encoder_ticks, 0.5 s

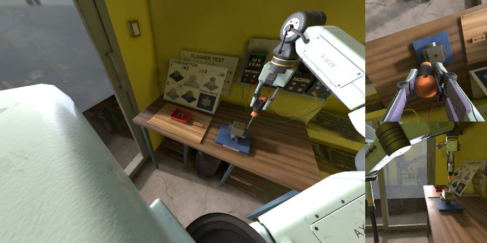R joints 33 110 -71 83 -70 110 -123, 734 107 1062, -1 0 -100, 1 100 0, 32. Torso joints 618. Base. Camera 216 57 1352, 53 50 -69, 69 -73 0
2422,3303,1239,2987,1246,3305,653,32,618,0,0,2048

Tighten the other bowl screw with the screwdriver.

2436,3336,1196,2994,1283,3259,1097,22,618,0,0,2048
